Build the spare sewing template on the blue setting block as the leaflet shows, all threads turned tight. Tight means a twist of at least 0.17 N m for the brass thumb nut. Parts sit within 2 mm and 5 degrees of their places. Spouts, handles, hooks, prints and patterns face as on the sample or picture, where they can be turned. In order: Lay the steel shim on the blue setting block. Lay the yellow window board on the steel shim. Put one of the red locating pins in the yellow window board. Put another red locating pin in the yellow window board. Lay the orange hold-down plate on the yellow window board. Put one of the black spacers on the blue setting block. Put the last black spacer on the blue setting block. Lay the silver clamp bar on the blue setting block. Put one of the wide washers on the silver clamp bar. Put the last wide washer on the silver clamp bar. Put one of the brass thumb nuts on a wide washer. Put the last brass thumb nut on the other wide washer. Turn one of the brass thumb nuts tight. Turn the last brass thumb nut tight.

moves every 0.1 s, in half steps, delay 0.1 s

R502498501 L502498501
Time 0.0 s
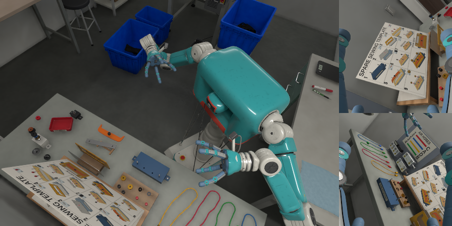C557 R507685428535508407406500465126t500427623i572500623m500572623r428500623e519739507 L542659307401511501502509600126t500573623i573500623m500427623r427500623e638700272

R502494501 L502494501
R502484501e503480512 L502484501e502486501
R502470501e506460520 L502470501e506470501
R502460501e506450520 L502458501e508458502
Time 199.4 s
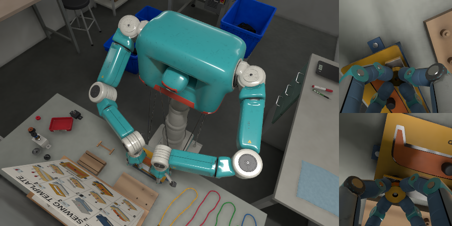C557 R483734332499600502551502414017t500484621i516500621m500514621r485500621e444686392 L510731317500600500486500401012t500514620i513500620m500488620r485500621e581663307

Rt500499500i501500500m500501500r499500500 Lt500499499i494500496m500504496r508500495
Rt500498500i502500500m500502500r498500500 Lt500511504i511500503m500488503r491500502
Rt500497500i502500500m500502500r497500500 Lt500514504i514500503m500484504r487500503
R501498502t500497500i503500500m500503500r497500500 Lt500516504i517500503m500483504r485500503
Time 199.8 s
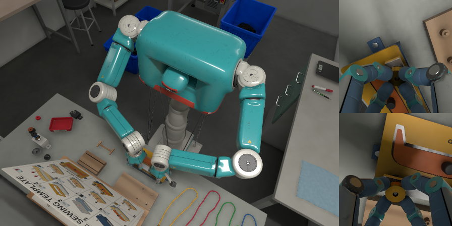C557 R483734332499600502550502413023t500481622i519500622m500517621r483500622e444686392 L510731317500600500485500401027t500521622i519500622m500481622r480500622e581663307

Rt500493501i507500501m500508501r492500501 Lt500509502i509500502m500492502r492500502
Ri507500501m500508501r492500501 Lt500501500i503500500m500498500r498500500
Li499500500
Rm500504501
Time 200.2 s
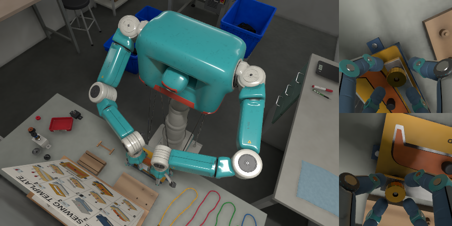C557 R483734332499600502549502413037t500475623i525500623m500524622r475500623e444686392 L510731317500600500484500401042t500528623i528500623m500473623r472500623e581663307

Rr498500500 Lt500499500r501500500
Lt500499500
Rt500499500
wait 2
R501484502 L501484502
R499470506498500501500 L502470503500500503500
R496452518490502500500 L516452505496500508500
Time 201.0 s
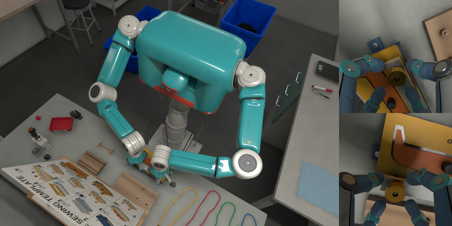C557 R483732332499600502549502413040t500473623i526500623m500526623r474500623e443685392 L510729317499600500484500401040t500527623i527500623m500473623r473500623e581662307

R490440534482502499500 L534440510492498516500
R484436549474502499500e431494538 L550436511488498524500
R484440556472502498500e426488544 L557442513486498525500
R488456548476500498500 L547456513488498521500
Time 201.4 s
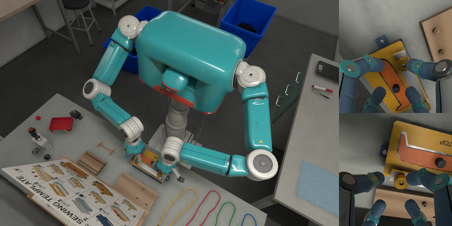C557 R480720340500599486548488413040t500473623i526500623m500526623r474500623e430684399 L518718318486599493486491401040t500527623i527500623m500473623r473500623e597656304

R492472533484500499500 L530470510493500515500
R496486515 L514486505497500507500
L504494499
R500498500500500500500
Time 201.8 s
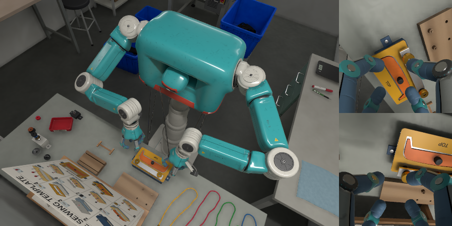C557 R479715345501597477548479415040t500473623i526500623m500526623r474500623e426684403 L523712320477597488488485402040t500527623i527500623m500473623r473500623e604654305

hold
hold
hold
hold
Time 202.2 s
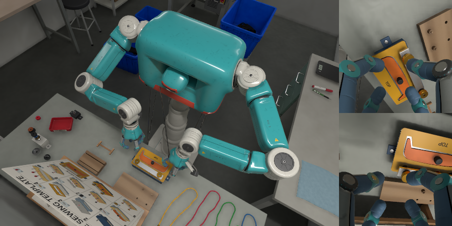C557 R479715345501597477548479415040t500473623i526500623m500526623r474500623e426684403 L523712320477597488487485402040t500527623i527500623m500473623r473500623e604654305

hold
hold
hold
hold
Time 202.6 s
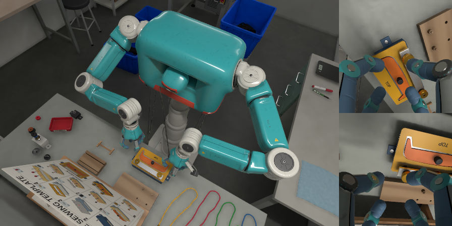C557 R479715345501597477548479415040t500473623i526500623m500526623r474500623e426684403 L523712320477597488487485402040t500527623i527500623m500473623r473500623e604654305

done
